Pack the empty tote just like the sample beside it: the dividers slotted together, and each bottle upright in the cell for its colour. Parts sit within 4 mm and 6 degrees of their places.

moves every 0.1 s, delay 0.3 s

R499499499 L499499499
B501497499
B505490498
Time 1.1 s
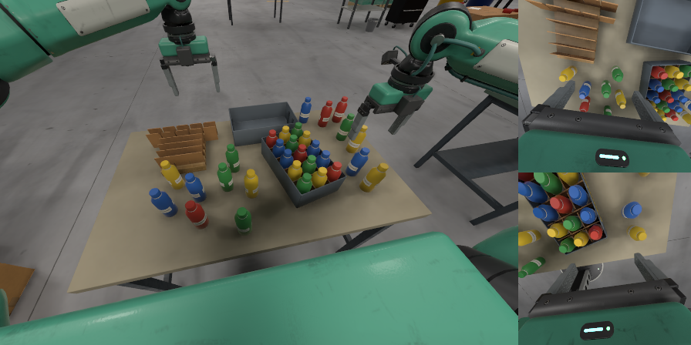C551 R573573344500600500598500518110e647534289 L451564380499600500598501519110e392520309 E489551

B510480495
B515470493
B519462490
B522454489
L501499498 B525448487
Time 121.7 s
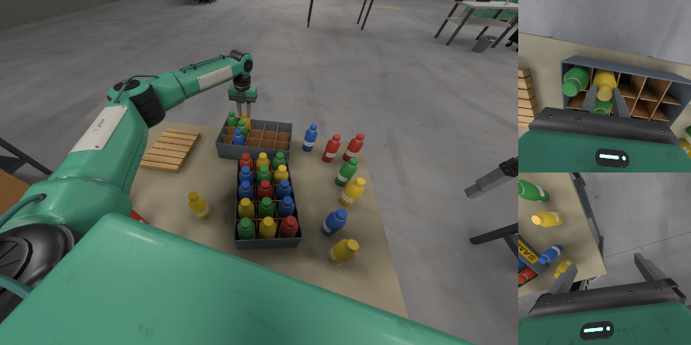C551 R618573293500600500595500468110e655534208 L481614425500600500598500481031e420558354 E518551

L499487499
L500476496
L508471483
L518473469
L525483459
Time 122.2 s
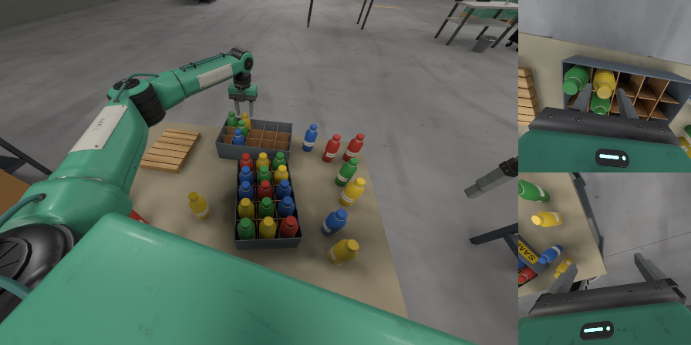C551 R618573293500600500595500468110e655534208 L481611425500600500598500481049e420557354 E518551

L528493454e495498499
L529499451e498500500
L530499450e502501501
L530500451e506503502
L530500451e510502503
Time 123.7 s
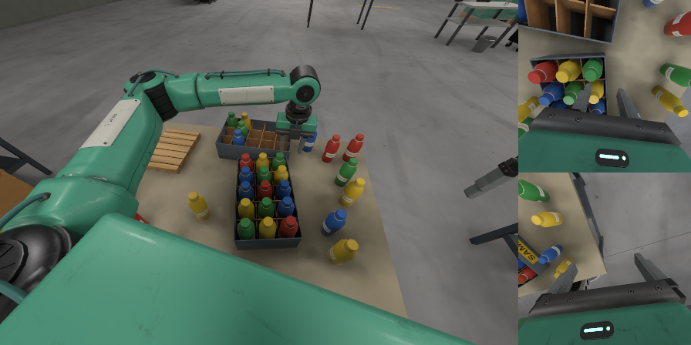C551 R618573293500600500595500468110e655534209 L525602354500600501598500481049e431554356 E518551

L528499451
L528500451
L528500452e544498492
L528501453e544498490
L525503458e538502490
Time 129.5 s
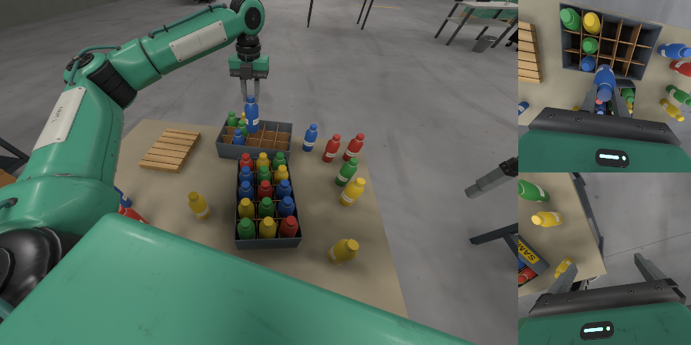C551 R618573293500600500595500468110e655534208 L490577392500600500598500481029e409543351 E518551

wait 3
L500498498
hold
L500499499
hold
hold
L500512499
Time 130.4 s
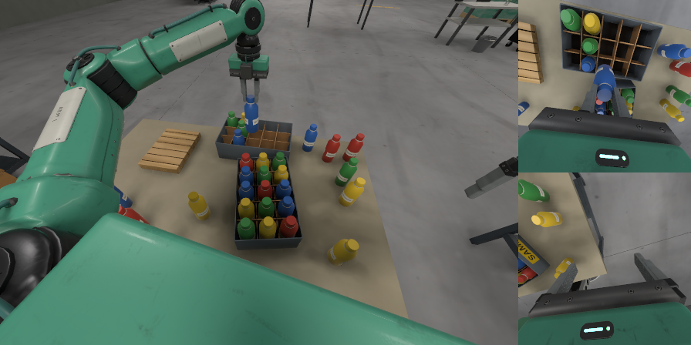C551 R618573293500600500595500468110e655534208 L490576392500600500598500481029e409543351 E518551

L500526498
L500537498e496517500
L499542499e497517500
L499546499e497519500
L499546499e499522500
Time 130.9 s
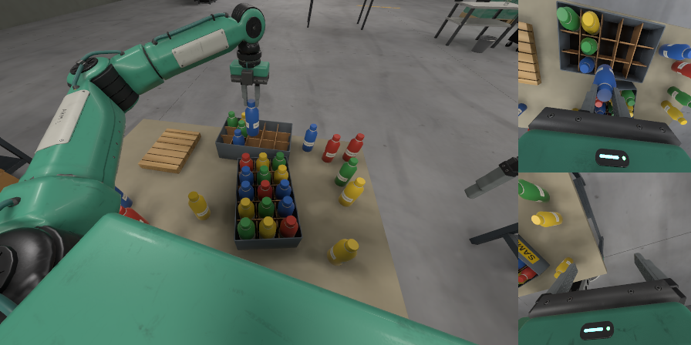C551 R618573293500600500595500468110e655534208 L491582392500600500598500481029e409546352 E518551

L499539499e500517500
L499533499
L499521499
L499512499
L499504499
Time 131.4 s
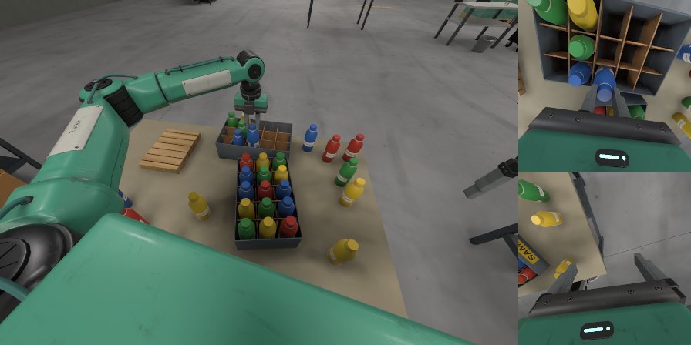C551 R618573293500600500595500468110e655534208 L491606392500600500598500481029e407556351 E518551

hold
hold
L499501499
L499504499501500500520
hold
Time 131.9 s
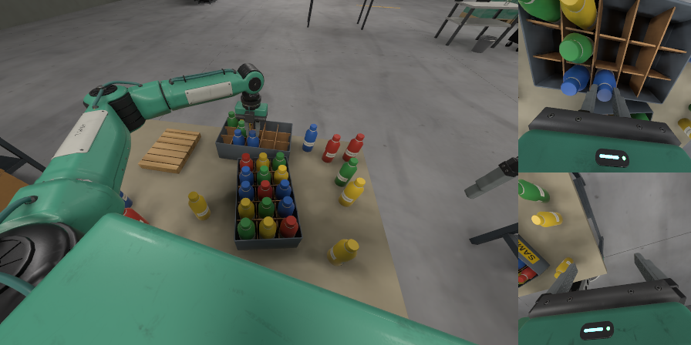C551 R618573293500600500595500468110e655534208 L491613392500600500598500481029e406559351 E518551

hold
hold
L499498500
L499488499
L501476497
L508470484
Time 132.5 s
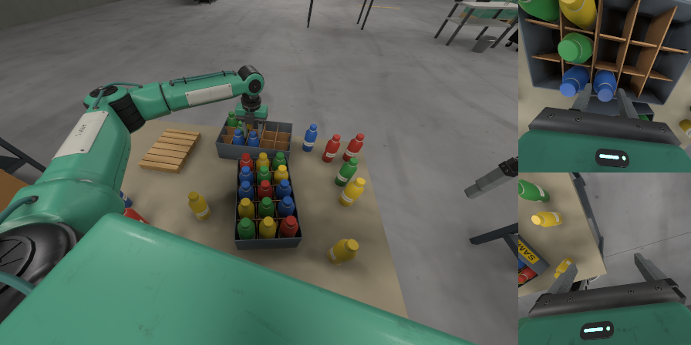C551 R618573293500600500595500468110e655534208 L491615392500600501598500481049e406560351 E518551

L517473470500499500500
L524483460500498500500e511491504
L527494455499497500500
L528499452499496500500
L528499452500496500500
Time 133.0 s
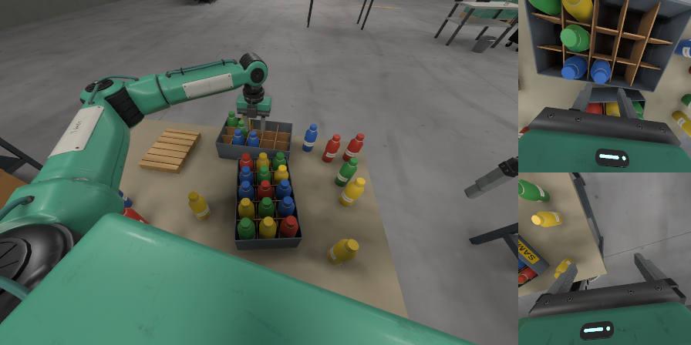C551 R618573293500600500595500468110e655534208 L495604385500600501598500482049e408556351 E518551

L528499452500495500500
L527499452499495500500
L528500451499495500500e529498506
L528500452500495499500
L528499452500495499500
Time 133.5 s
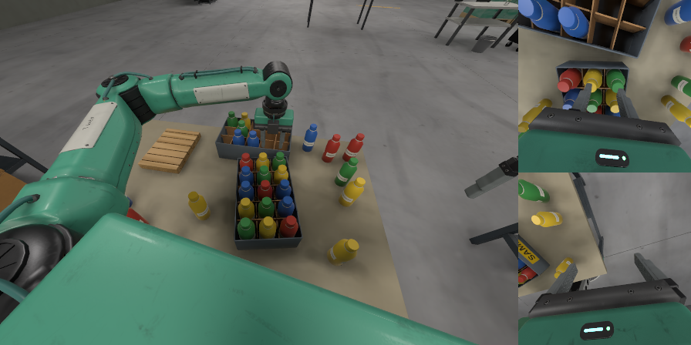C551 R618573293500600500595500468110e655534209 L510602361500600501599500489049e417555354 E518551

L527499453500495500500
L527499452499495500500
L528499452499496500500
L528499452500496500500
L528499452500495500500
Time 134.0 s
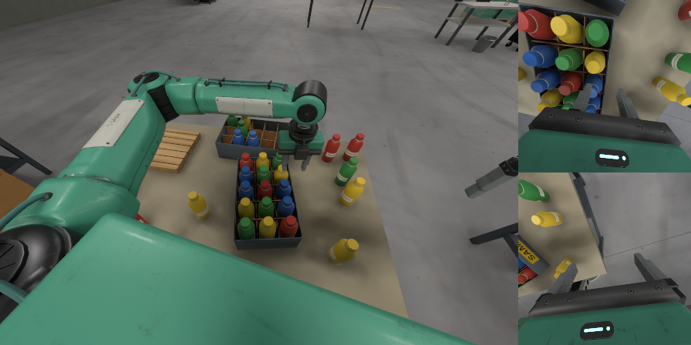C551 R618573293500600500595500468110e655534209 L525602335500600501600500499049e435554357 E518551

L527499452500495499500
L527499452500495499500e546497490
L527500453500495500500e549498486
L527501454499495500500e547500484
L523503458499496500500e542501483
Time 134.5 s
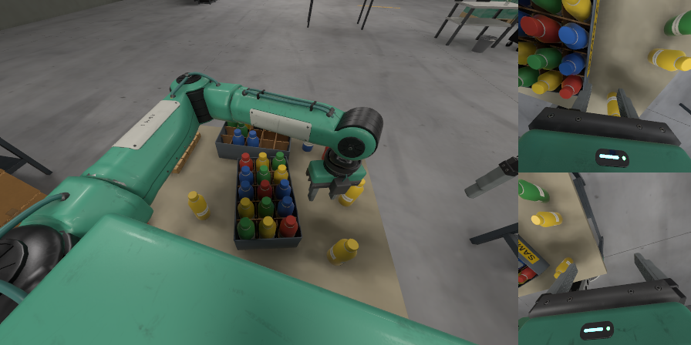C551 R618573293500600500595500468110e654534209 L540602309500600501600500508049e460554354 E518551

L519503466500497499500
L512505476
L506506486
L502504494
hold
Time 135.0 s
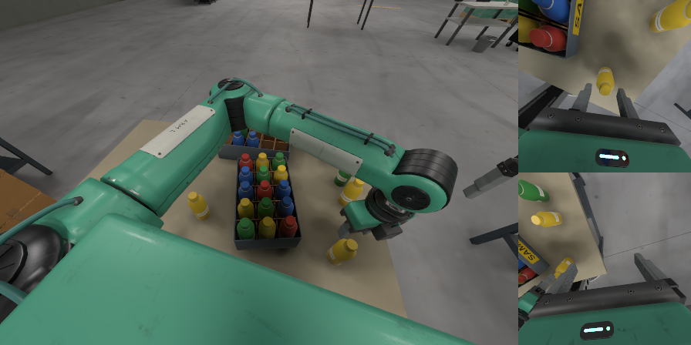C551 R617574293500600500595500468110e654534209 L554604287499600501599501516049e483554346 E518551

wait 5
L499499500
hold
L498499500
L498499500
hold
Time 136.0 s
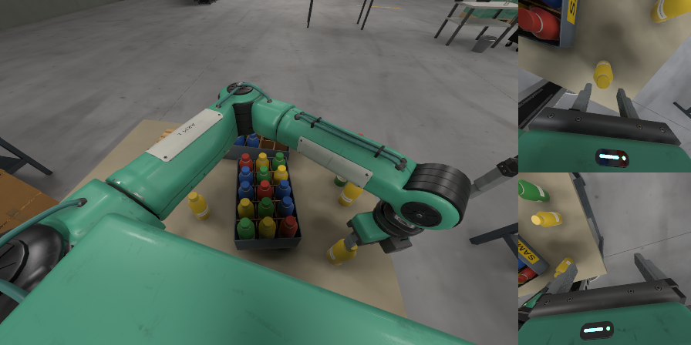C551 R617574293500600500595500468110e654534209 L556606283500600501599500516049e487555344 E518551

L499500500
L497506500
L495513501499500500500
L496518501
L498519500
L499514499
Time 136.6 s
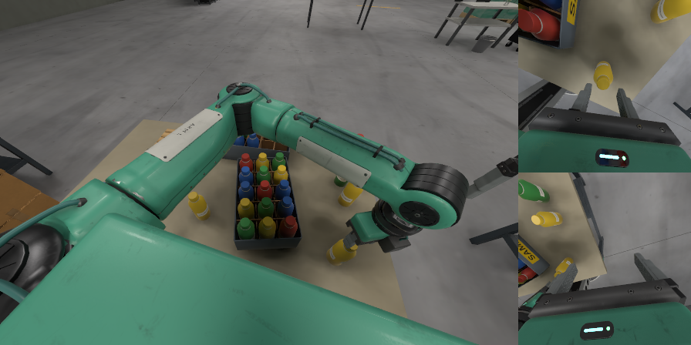C551 R617574293500600500595500468110e654534209 L555607284500600501599500516049e486555345 E518551

L499509499
L499504499
hold
hold
L499499499500500500460
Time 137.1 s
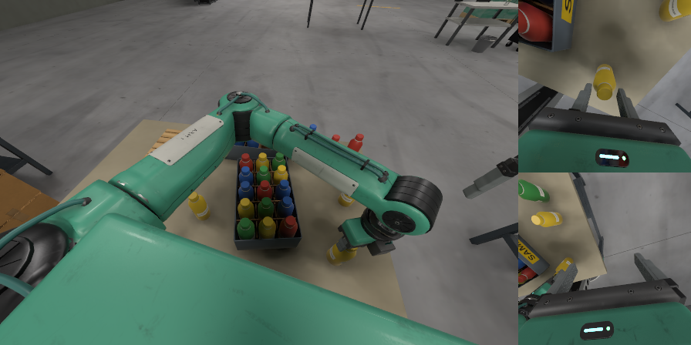C551 R617574293500600500595500468110e654534209 L555615284500600500599500516049e485560345 E518551

L499500499500500500460
L499500500500500500460
L498499500500500500472
hold
hold
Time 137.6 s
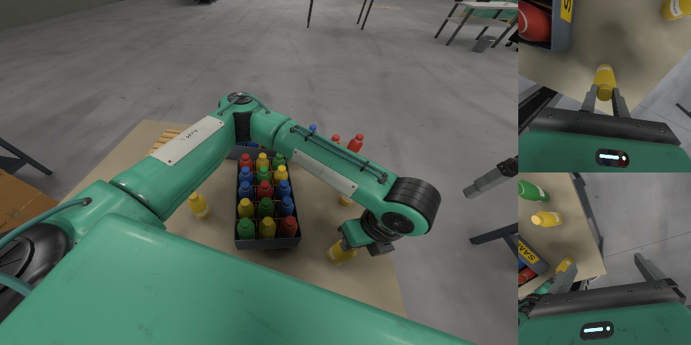C551 R617574293500600500595500468110e654534209 L555616284500600500599500516028e485561345 E518551

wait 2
L499487499
L499473500
L497459502
L495449507
L490449518
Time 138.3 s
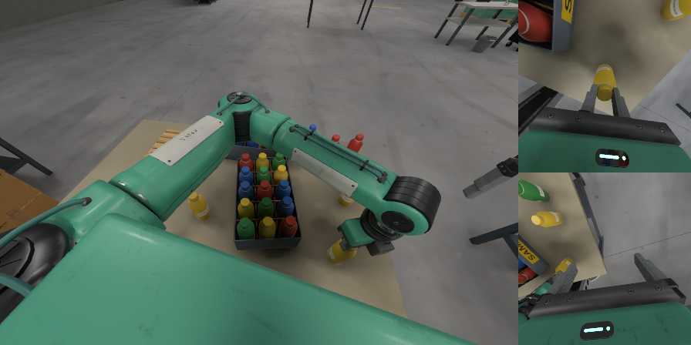C551 R617574293500600500595500468110e654534209 L555614284500600500599500516028e485560345 E518551

L485456529
L480465538
L478471543e461477512
L476477546e455472511
L476481548e456481509
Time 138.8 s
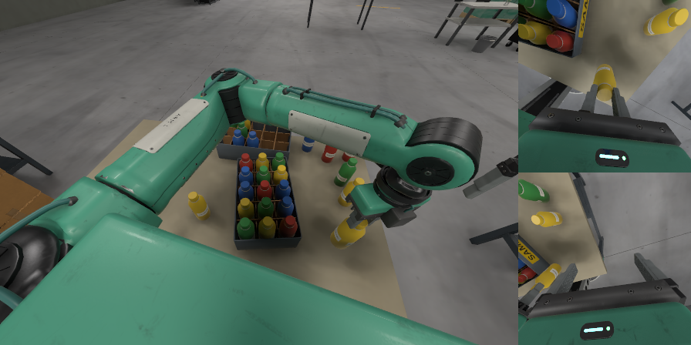C551 R617574293500600500595500468110e654534209 L551591292500600500599500516028e478548348 E518551

L476485548
L475488549501500500500
L475490550
L475492550e465500503
L475493550e463489500
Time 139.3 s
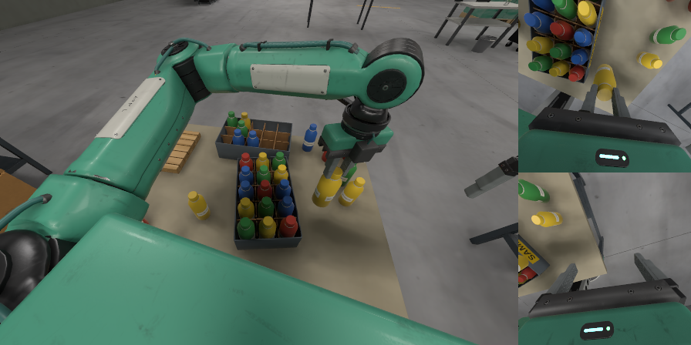C551 R617573293500600500595500468110e655534209 L540578317500600499599500516028e456538354 E518551

L475494550e466487498
L475495549
L475496549
L475497550
L475498550
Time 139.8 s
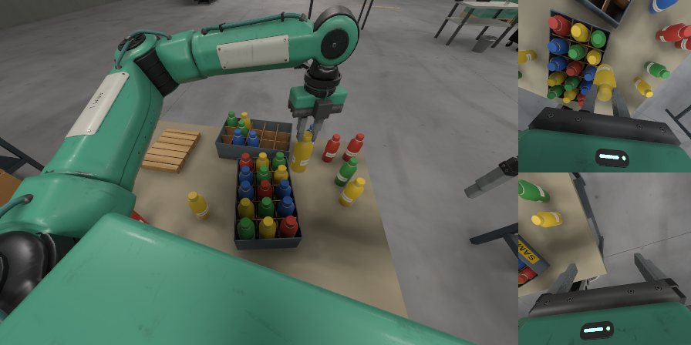C551 R618573293500600500595500468110e655534209 L527575344500600500599500516028e436535355 E518551

L475498549
L475499548
L477500543e492500499
L481501536
L487503524
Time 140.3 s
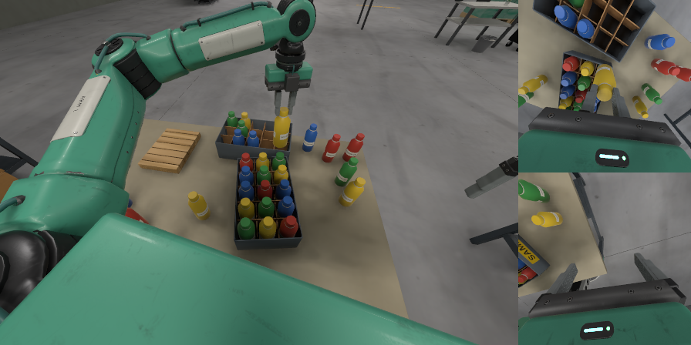C551 R618573293500600500595500468110e655534208 L514574371500600500599500516028e425538354 E518551

L493505513
L497503504
hold
L499499499
hold
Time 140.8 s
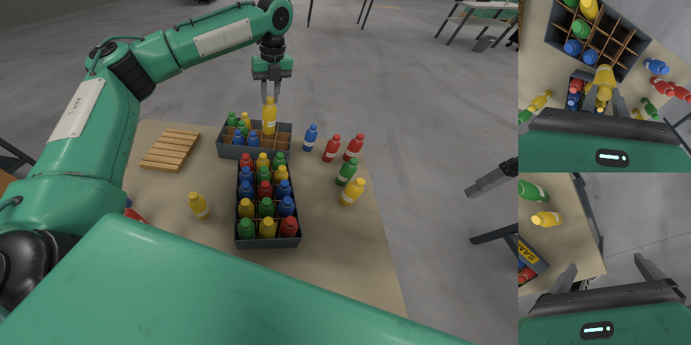C551 R618573293500600500595500468110e655534208 L506576388500600500599500516028e422539354 E518551

hold
hold
L499512499
L499526499
L499537499
L499542499
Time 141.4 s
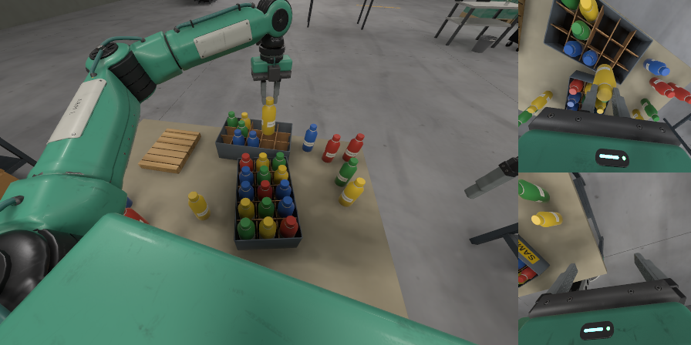C551 R618573293500600500595500468110e655534208 L506577389500600500599500516028e421540354 E518551

L498546499e498520501
Re500499502 L498545499e498519500
L499539499e498519500
L499532499e500515500
L499522499e501511500
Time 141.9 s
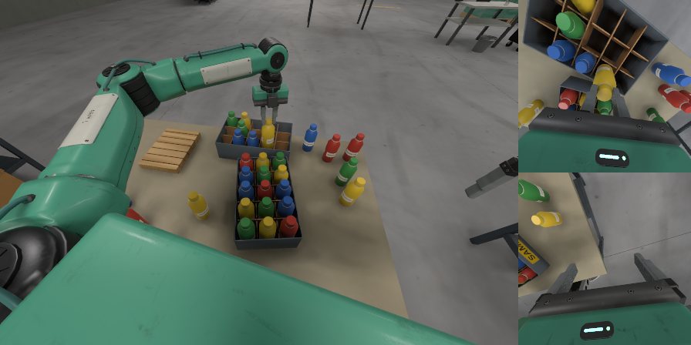C551 R618573293500600500595500468110e655534208 L506599389499600500599501516028e420549354 E518551

L499512499
hold
L499500499
hold
hold
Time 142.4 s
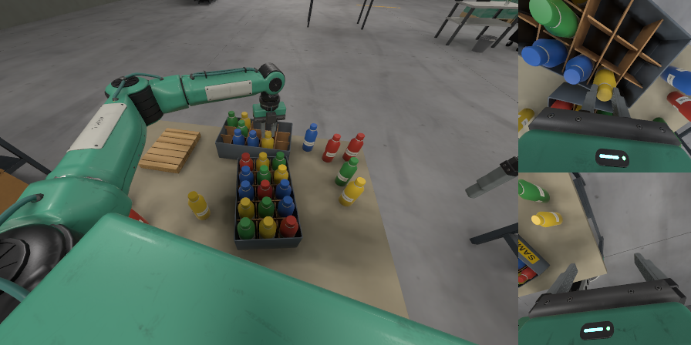C551 R618573293500600500595500468110e655534208 L506613389500600500599500516028e419556354 E518551

L499501499
L499504499500500500520
L499503499
hold
hold
L499498500
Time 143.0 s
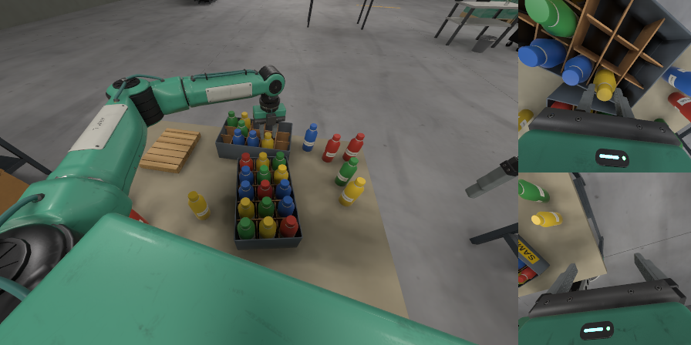C551 R618573293500600500595500468110e655534208 L506614389500600500599500516047e419557355 E518551

L499488499
L496477498
L484471493
L470473487
L458482482
L451493479e453495484
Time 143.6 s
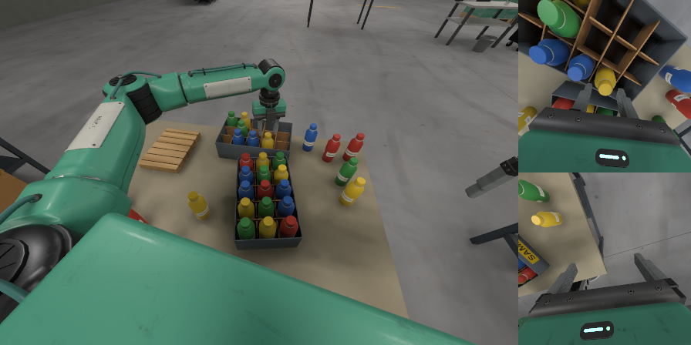C551 R618573293500600500595500468110e655534208 L505608388500600500599500516048e419555354 E518551

L448498478
L449499478500500500500
L449500477
L449500478
L449500478
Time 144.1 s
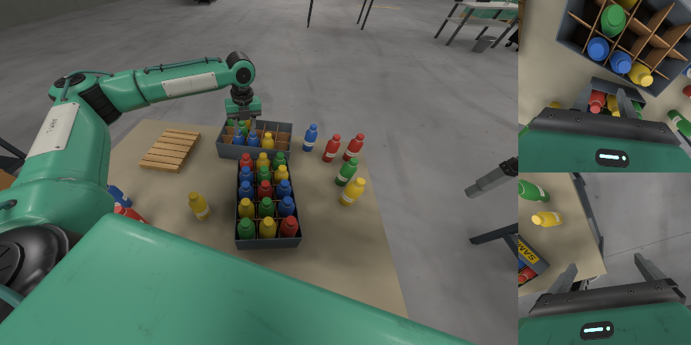C551 R618573293500600500595500468110e655534208 L482602378500600501599500516048e397552347 E518551

L449500478
L449500477
L449500477
L449499478
L450499478
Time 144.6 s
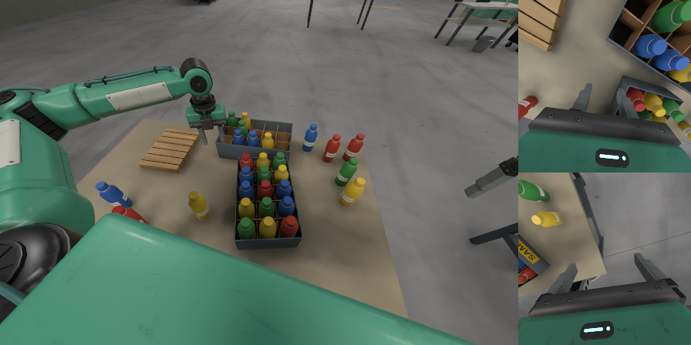C551 R618573293500600500595500468110e655534209 L455602367500600501599500516048e372553331 E518551

L450500478
L451499478
L450499478
L450499477
L450500477
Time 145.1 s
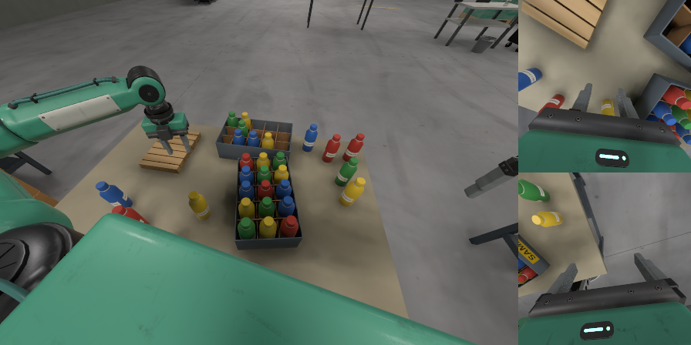C551 R618573293500600500595500468110e655534209 L428602355500600500599500516048e352554306 E518551

R500499499e500499501 L450499478e486502446
L450499478500500500500e490504446
L451499478e494504447
L450500477e497502450
L452501478e499501452
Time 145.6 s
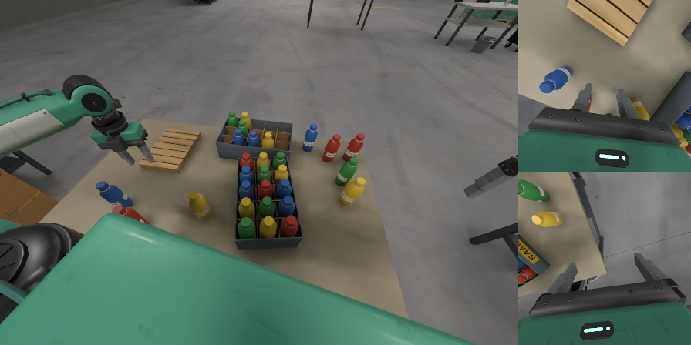C551 R618573293500600500595500468110e655534209 L401602344501600500599499516048e341554276 E518551

L458503481e501500461
L465504484e503501472
L476506489
L487506494
L495504497
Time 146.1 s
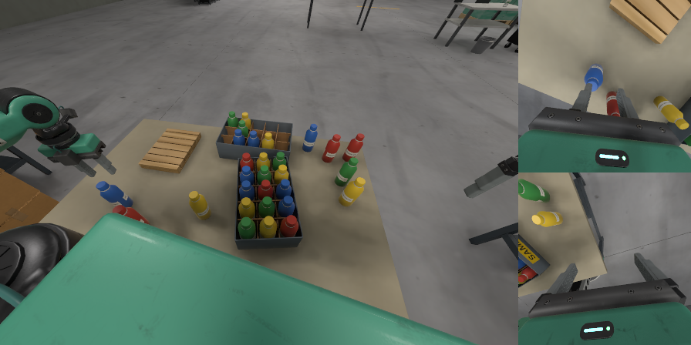C551 R618573294500600500595500468110e655534210 L376603333501600500599499516048e339555250 E518551

hold
L500499499
hold
hold
hold
hold
